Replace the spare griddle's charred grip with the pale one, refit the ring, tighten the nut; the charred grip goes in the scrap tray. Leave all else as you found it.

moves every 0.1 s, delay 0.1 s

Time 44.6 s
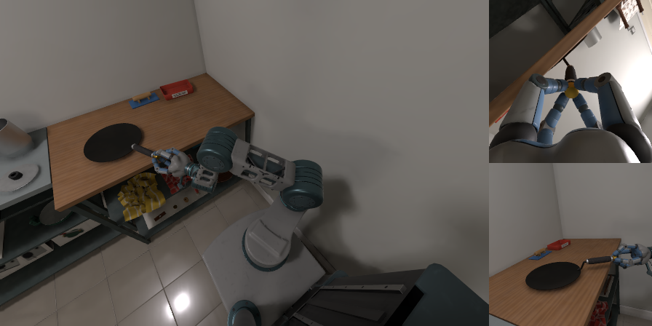C555 R406653368409500541492402482018t500481656i522500656m500519656r483500656e484591324

R501501500551501477500
R501502500551501477500
R500501500551501477500e492508497
R501501501551501477500e499503498
R501501501551501477500e500502499
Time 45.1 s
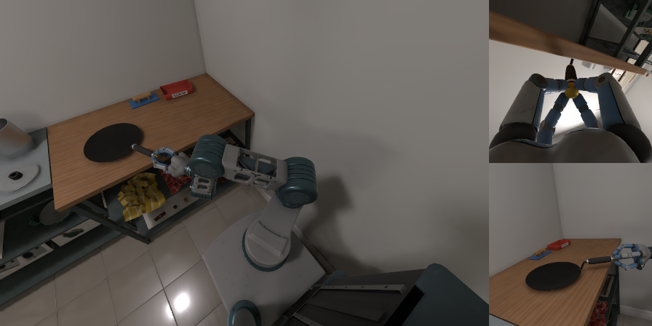C555 R406653368409500541462465415018t500481656i522500656m500519656r483500656e478595322

R501502501551500477500e500503499
R500501500551500477500e500502499
R500501500551500477500e502500499
R500500500551500477500e502499499
R501501501551500477500e501501500
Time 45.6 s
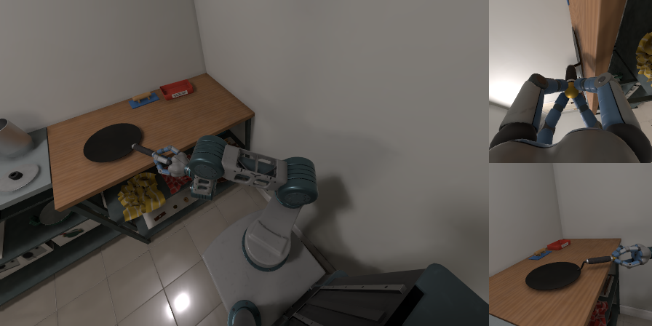C555 R406653368409500541467561428018t500481656i522500656m500519656r483500656e478596321

R501500501551500477500t500514493i475500486r523500487e500501500
R500501500551500477500e500501500
R500500500551500477500e501500499
R500500500551500477500e501500499
R500500500551500477500e498502500
